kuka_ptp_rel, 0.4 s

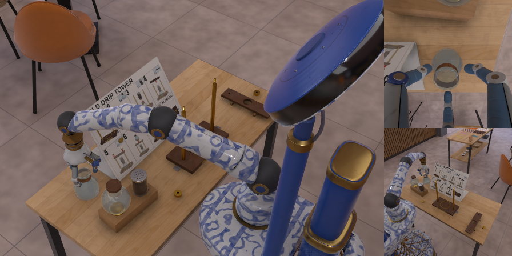R joints -19 60 -2 53 2 68 -39, 649 187 107, -1 -1 -100, 55 83 -2, 72, tips 0 -44 147, 38 22 147, -38 22 147. Torso joints 471. Base. Camera -247 880 1435, 38 -59 -71, -83 -55 1

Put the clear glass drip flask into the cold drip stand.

PTP_REL {A1 0.01, A2 0.79, A3 0.06, A4 0.31, A5 -0.03, A6 -1.10, A7 0.02}
GRIP(56.8)
SET_thumb({thumb_x 0.0, thumb_y 7.1, thumb_z 0.1})
SET_index({index_x -5.5, index_y -2.8, index_z 0.1})
SET_middle({middle_x 5.5, middle_y -2.8, middle_z 0.1})
